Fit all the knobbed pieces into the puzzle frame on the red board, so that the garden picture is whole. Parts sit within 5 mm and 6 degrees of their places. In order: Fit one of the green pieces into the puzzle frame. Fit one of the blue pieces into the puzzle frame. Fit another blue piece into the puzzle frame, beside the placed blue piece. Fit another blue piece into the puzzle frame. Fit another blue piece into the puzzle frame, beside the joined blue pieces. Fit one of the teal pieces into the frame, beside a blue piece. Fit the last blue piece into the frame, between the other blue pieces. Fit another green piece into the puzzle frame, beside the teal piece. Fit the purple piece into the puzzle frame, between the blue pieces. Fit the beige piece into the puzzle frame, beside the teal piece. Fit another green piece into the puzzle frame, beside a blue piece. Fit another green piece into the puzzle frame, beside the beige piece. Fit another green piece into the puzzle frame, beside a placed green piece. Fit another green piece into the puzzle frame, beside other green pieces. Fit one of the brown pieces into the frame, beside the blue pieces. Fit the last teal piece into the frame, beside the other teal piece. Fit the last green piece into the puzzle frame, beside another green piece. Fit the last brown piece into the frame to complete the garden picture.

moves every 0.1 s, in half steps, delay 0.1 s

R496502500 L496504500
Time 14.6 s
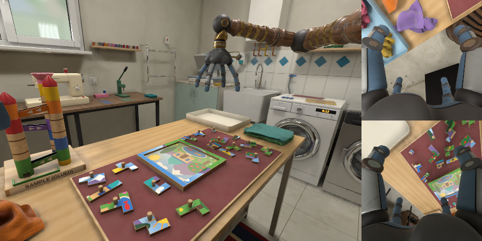C518 R545525473500600500445500416196t500390679i609500679m500609679r391500679e644470480 L440513263500600500555500584195t500610679i610500679m500390679r390500679e492455351

R497498501 L496500500
R497490501e523480497 L496490500e501476498
R496476500e522468499 L497478498e500462500
R497464498e520458498 L497466498e499450497
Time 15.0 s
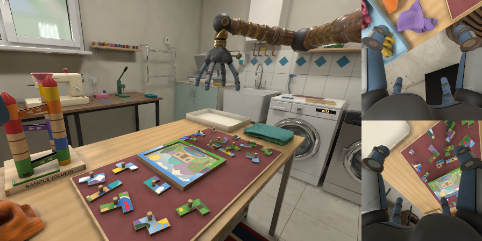C518 R545523473500600500445500416196t500390679i609500679m500609679r391500679e644469480 L440511263500600500555500584195t500610679i610500679m500390679r390500679e492454351

R497456498e520452498 L497458498e501446498
R497462501e522458499 L496464500e501452498
R496470502e522464499 L496472500e499456497
R495470501e523462497 L496470500e500456500
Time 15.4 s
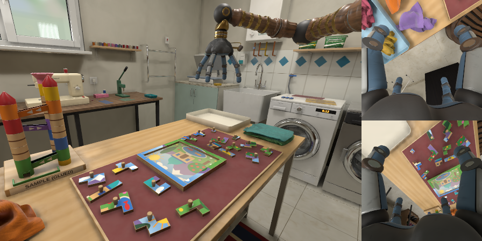C518 R545514472500600500445500416196t500390679i609500679m500609679r391500679e644461480 L440502263500600500555500584195t500610679i610500679m500390679r390500679e492445351

R496464500e523454497 L496466500e500450500
R497458498e523450497 L497462498e501446498
R498466499e523458497 L497468498e501452498
R497470501e523464497 L497472498e499456497
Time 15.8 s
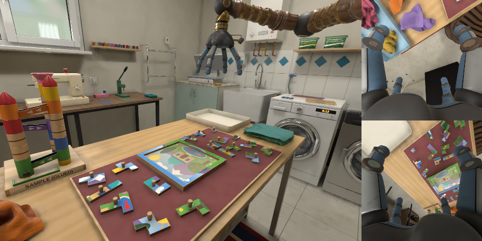C518 R545504472500600500445500416196t500390679i609500679m500609679r391500679e644450480 L440492262500600500555500584195t500610679i610500679m500390679r390500679e492435351

R495468501e523462497 L496470500e500454500
R495462501e523454497 L496464500e499448497
R496462500e523452497 L496462500e501446498
R497464498e524456498 L497466498e501450498
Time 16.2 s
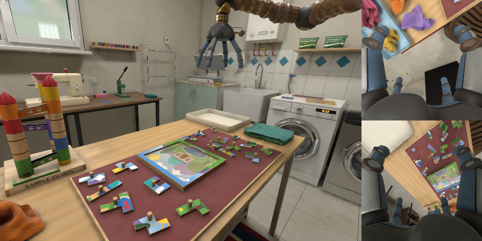C518 R545497473500600500445500416196t500390679i609500679m500609679r391500679e644444480 L440485263500600500555500584195t500610679i610500679m500390679r390500679e492429351

R497470498e524462498 L497472498e499456497
R497470501e524462498 L496472500e499456497
R496474502e524464498 L496474500e500456500
R495484501e524470498 L496484500e500462500
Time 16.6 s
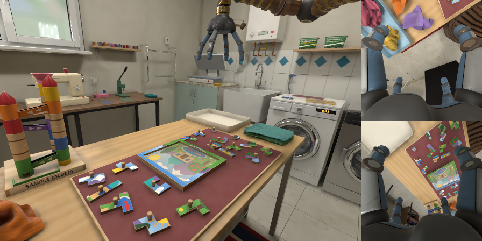C518 R545489473500600500445500416196t500390679i609500679m500609679r391500679e644435480 L440476263500600500555500584195t500610679i610500679m500390679r390500679e492419351

R496496500
hold
hold
hold
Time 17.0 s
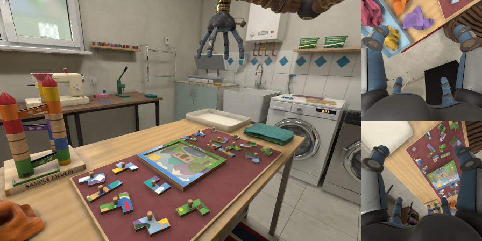C518 R545488473500600500445500416196t500390679i609500679m500609679r391500679e644433480 L440476263500600500555500584195t500610679i610500679m500390679r390500679e492418351

hold
L499504502t500496500i496500500m500504500r504500500
L503506506t500490500i490500500m500510500r510500500
L513514521500498500500t500488500i488500500m500512500r512500500
L527522537500494500500t500490500i489500500m500511500r511500500
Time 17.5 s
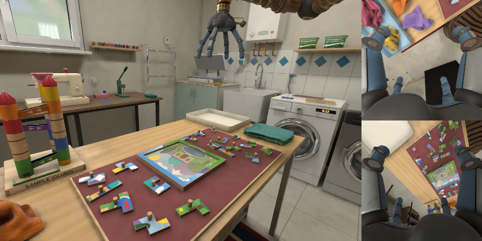C518 R545488472500600500445500416196t500390679i609500679m500609679r391500679e644433480 L441476263500600500555500584190t500605679i605500679m500395679r395500679e493418352

L538534550500492500500t500494500i489500500m500511500r511500500
L545548558501494498500t500495500i489500500m500511500r511500500e566516550
L549566563501494498500t500495500i489500500m500511500r511500500e573526549
Re523494497 L550582561501492498500t500493500i489500500m500511500r511500500e579536548
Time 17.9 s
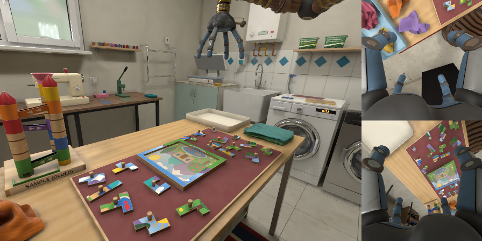C518 R545488473500600500445500416196t500390679i609500679m500609679r391500679e644433480 L450483274499600500551500586164t500594679i590500679m500410679r410500679e505423361

Re525494496 L548598560498492499500t500492500i489500500m500511500r511500500e583544544
L548612560499492497500t500492500i489500500m500512500r511500500e588554539
L549622563501492498500t500492500i488500500m500512500r512500500e595556536
L549628563502492501500t500491500i488500500m500512500r512500500e599556529
